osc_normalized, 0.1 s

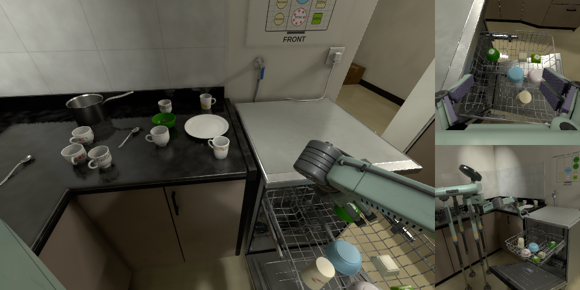R 681 -102 900, 48 -48 -74, -73 -69 -2, 120. Base. Head 32 39. Camera 229 45 1343, 66 41 -63, 52 -85 0

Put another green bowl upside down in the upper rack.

[0.032, 0.136, 0.061, -0.004, -0.004, 0.142, -1.00, 0.000, 0.000, 0.000, 0.000, 0.000]
